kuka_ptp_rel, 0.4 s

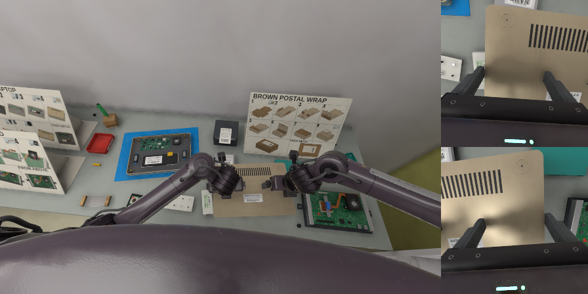R joints 38 58 -74 113 -54 -40 -62, 383 -197 132, 24 9 -97, 12 -99 -6, 102. L joints 11 14 -46 101 -68 -82 -57, 359 1 132, 26 -1 -97, 13 -99 5, 102. Torso joints 917. Base. Camera 118 -5 814, 52 5 -85, 9 -100 -1

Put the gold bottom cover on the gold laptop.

R: PTP_REL {A1 -0.14, A2 0.34, A3 -0.04, A4 0.36, A5 0.30, A6 -0.07, A7 -0.10}
R: GRIP(100.1)
L: PTP_REL {A1 -0.17, A2 -0.03, A3 -0.09, A4 0.24, A5 0.00, A6 -0.29, A7 0.09}
L: GRIP(100.1)
SET_base({forward 36.9, left 74.7, turn_left 6.90})
